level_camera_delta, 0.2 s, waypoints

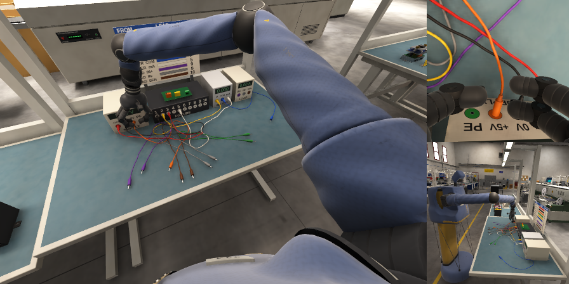R -386 554 619, -24 97 -7, -80 -24 -55, 23, tips 0 -23 158, 15 22 160, -15 22 160. Base. Head -15 48. Camera 640, 0 75 67, 100 0 0

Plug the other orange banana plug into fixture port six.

R537489467502461496499t500499500i500500499m500499500 B500500500
